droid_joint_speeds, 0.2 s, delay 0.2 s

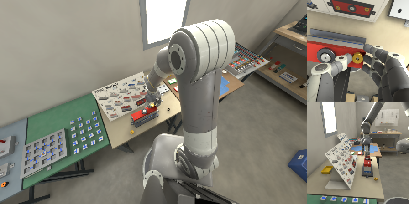R joints -35 24 -1 125 -8 36 68, 417 244 136, 0 0 -100, 72 -69 0, 27, tips 0 -27 176, 30 22 178, 0 24 178, -30 23 178. Torso joints 866. Base. Camera 7 168 860, 51 9 -85, 17 -99 0

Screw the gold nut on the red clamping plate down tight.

[-0.05, 0.00, -0.04, 0.00, 0.03, 0.00, 0.15, 0.94, 0.000, 0.049, -0.021, 0.000, -0.028, -0.008, 0.000, -0.029, -0.011, 0.000, -0.024, -0.006, 0.000, 0.000, 0.000, 0.00]
